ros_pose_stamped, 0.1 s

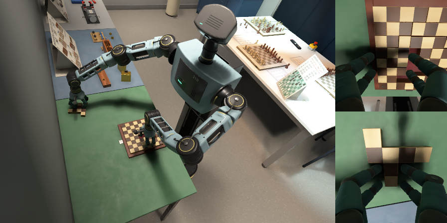R 524 -471 24, -1 0 -100, 88 -47 -1, 33, tips 19 -24 131, 19 25 131, -19 25 131, -19 -25 131. L 312 -12 70, 4 -1 -100, -22 -98 0, 60, tips 19 38 131, 19 -38 131, -19 -38 131, -19 38 131. Base. Camera 737 450 1101, -49 -42 -76, -79 59 18
right_pose: {position: {x: 0.5245, y: -0.4707, z: 0.0242}, orientation: {x: -0.856, y: -0.516, z: 0.003, w: 0.002}}
right_gripper: {position: 0.0329}
right_thumb: {thumb_x: 0.0185, thumb_y: -0.0242, thumb_z: 0.1310}
right_index: {index_x: 0.0186, index_y: 0.0249, index_z: 0.1305}
right_middle: {middle_x: -0.0186, middle_y: 0.0250, middle_z: 0.1308}
right_ring: {ring_x: -0.0186, ring_y: -0.0249, ring_z: 0.1308}
left_pose: {position: {x: 0.3118, y: -0.0120, z: 0.0703}, orientation: {x: 0.994, y: -0.110, z: 0.019, w: 0.004}}
left_gripper: {position: 0.0598}
left_thumb: {thumb_x: 0.0186, thumb_y: 0.0382, thumb_z: 0.1309}
left_index: {index_x: 0.0186, index_y: -0.0379, index_z: 0.1309}
left_middle: {middle_x: -0.0186, middle_y: -0.0384, middle_z: 0.1312}
left_ring: {ring_x: -0.0186, ring_y: 0.0379, ring_z: 0.1310}
base: {forward: 0.0000, left: 0.0000, turn_left: 0.000}

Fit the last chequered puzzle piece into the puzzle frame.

right_pose: {position: {x: 0.5248, y: -0.4703, z: 0.0216}, orientation: {x: -0.856, y: -0.517, z: 0.000, w: 0.000}}
right_gripper: {position: 0.0066}
right_thumb: {thumb_x: 0.0185, thumb_y: -0.0130, thumb_z: 0.1310}
right_index: {index_x: 0.0186, index_y: 0.0144, index_z: 0.1305}
right_middle: {middle_x: -0.0186, middle_y: 0.0145, middle_z: 0.1308}
right_ring: {ring_x: -0.0186, ring_y: -0.0144, ring_z: 0.1308}
left_pose: {position: {x: 0.3185, y: 0.0547, z: 0.0829}, orientation: {x: 0.994, y: -0.110, z: 0.010, w: 0.001}}
left_thumb: {thumb_x: 0.0186, thumb_y: 0.0384, thumb_z: 0.1309}
left_index: {index_x: 0.0186, index_y: -0.0382, index_z: 0.1309}
left_middle: {middle_x: -0.0186, middle_y: -0.0386, middle_z: 0.1314}
left_ring: {ring_x: -0.0186, ring_y: 0.0385, ring_z: 0.1311}
base: {forward: -0.0001, left: -0.0001, turn_left: 0.000}
